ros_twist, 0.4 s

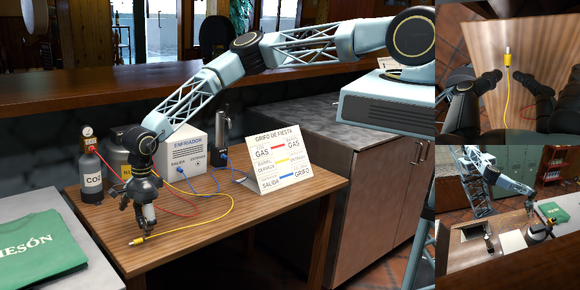R 681 334 59, -2 2 -100, 90 -43 -3, 20, tips 0 -23 176, 30 124 157, 0 21 178, -30 124 157. Base. Camera -38 1040 716, 51 -78 -36, -83 -55 3

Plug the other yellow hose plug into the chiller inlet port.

twist: {linear: {x: 0.014, y: 0.031, z: -0.063}, angular: {x: 0.00, y: 0.00, z: 0.02}}
gripper: {position: 0.021}
thumb: {thumb_x: 0.000, thumb_y: 0.000, thumb_z: 0.000}
index: {index_x: 0.000, index_y: 0.000, index_z: 0.000}
middle: {middle_x: 0.000, middle_y: 0.000, middle_z: 0.000}
ring: {ring_x: 0.000, ring_y: 0.000, ring_z: 0.000}
cmd_vel: {linear: {x: 0.000, y: 0.000}, angular: {z: 0.000}}
